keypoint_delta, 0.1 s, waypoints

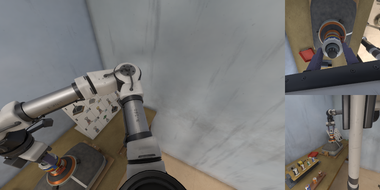R -364 443 134, 0 100 0, 98 0 -18, 50. Base. Head 13 41. Camera 727, 0 66 75, 100 0 0

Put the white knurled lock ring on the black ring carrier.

R500501500504500532499499469 B500500500 E501500
